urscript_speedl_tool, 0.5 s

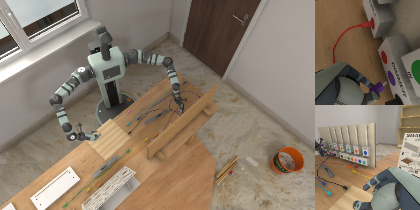R -382 1691 666, 44 62 65, 83 -1 -55, 15, tips 13 20 104, 13 59 105, 5 37 62, -8 34 55. L 306 1837 938, 11 59 -80, -42 -70 -58, 2, tips 13 -28 104, 13 -48 106, 5 -38 53, -9 -36 47. Base. Camera 1892, 4 88 48, 100 -5 0

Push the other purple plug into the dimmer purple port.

speedl(in_tool([0.000, 0.000, 0.000, 0.00, 0.00, 0.00]), a=5) # right
rq_move(207) # right
set_thumb([0.000, 0.000, 0.000]) # right
set_index([0.000, 0.000, 0.000]) # right
set_middle([0.000, 0.000, 0.000]) # right
set_ring([0.000, 0.000, 0.000]) # right
speedl(in_tool([0.004, -0.003, 0.005, 0.00, 0.00, 0.00]), a=5) # left
rq_move(255) # left
set_thumb([0.000, 0.010, 0.005]) # left
set_index([-0.001, -0.011, 0.004]) # left
set_middle([0.000, 0.000, 0.000]) # left
set_ring([0.000, 0.000, 0.000]) # left
set_base([0.000, 0.000, 0.000])
